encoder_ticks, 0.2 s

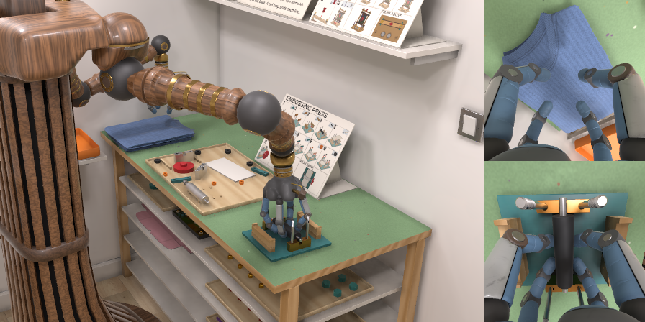R joints 77 91 -123 118 69 -68 -77, 487 -497 40, -4 -16 -99, -55 83 -11, 44, tips 0 -33 178, 32 -2 178, 1 30 177, -30 -1 177. L joints 62 49 -58 93 45 -116 99, 665 507 137, 0 0 -100, 0 -100 0, 70, tips 0 45 179, 45 0 179, 0 -45 179, -45 0 179. Torso joints 369. Base. Camera -705 -1751 1030, 57 71 -40, 78 -62 1
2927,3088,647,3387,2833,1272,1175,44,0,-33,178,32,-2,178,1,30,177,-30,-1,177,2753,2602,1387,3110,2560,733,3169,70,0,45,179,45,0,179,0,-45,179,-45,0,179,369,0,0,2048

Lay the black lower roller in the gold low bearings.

2938,3084,648,3384,2838,1286,1159,29,1,-22,173,18,-9,171,-9,21,173,-19,8,172,2753,2602,1387,3110,2560,733,3169,70,0,45,179,45,0,179,0,-45,179,-45,0,179,369,0,0,2048
